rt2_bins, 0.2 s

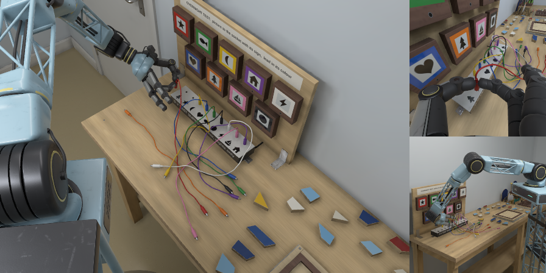R 714 -281 143, -35 -82 -46, -90 43 -8, 3, tips 0 -16 158, 30 101 174, 0 11 161, -30 100 174. Base. Camera -302 -284 1156, 60 -6 -80, -10 -99 0

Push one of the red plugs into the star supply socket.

0 135 101 116 114 145 129 255 128 128 128 128 127 128 128 127 127 128 127 128 128 128 128
